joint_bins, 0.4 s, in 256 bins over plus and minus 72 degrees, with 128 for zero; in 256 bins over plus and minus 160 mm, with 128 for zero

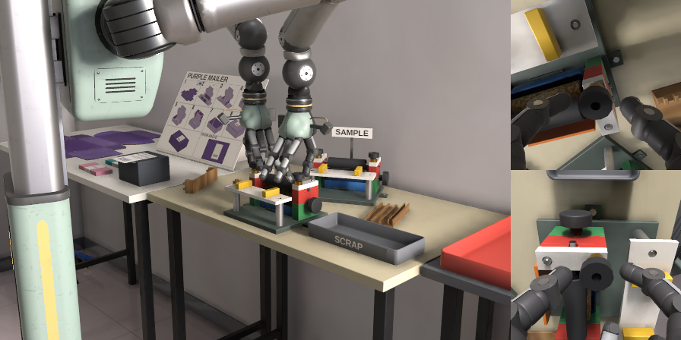R joints 106 20 -118 111 -64 7 -26, 461 -78 126, 0 0 -100, -91 -41 0, 40, tips 0 -29 144, 23 101 130, 0 28 146, -23 100 132. L joints 107 19 -117 119 -64 4 94, 413 67 127, 0 0 -100, 6 100 0, 41, tips 0 30 144, 23 -103 129, 0 -29 147, -23 -99 133. Torso joints 739. Base. Camera -175 -1300 485, 38 89 -25, 92 -40 -1

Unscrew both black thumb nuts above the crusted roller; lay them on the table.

124 130 134 127 122 126 188 81 128 128 128 128 128 128 128 128 128 128 128 128 134 125 121 129 135 130 45 84 128 128 128 128 128 128 128 128 128 128 128 128 128 128 128 128
